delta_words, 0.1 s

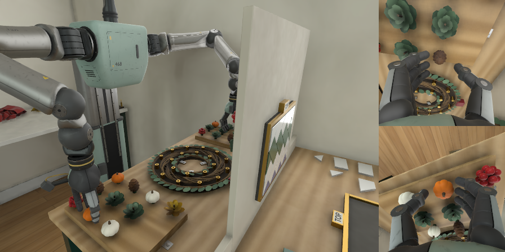R -281 431 483, 0 100 0, -62 0 78, 54, tips 0 -37 145, 23 34 146, 0 34 146, -23 34 146. L 224 389 1022, 0 100 -1, 86 0 -52, 50, tips 0 35 145, 23 -33 147, 0 -33 147, -23 -33 147. Base. Camera 470, 0 34 94, 100 0 0

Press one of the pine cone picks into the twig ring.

R left 1 down 4 close 19t500511500i500489500m500490500r500490500 L left 1 down 1 tipaway 0 open 1t500500500i500500500m500500500r500500500 B500500500
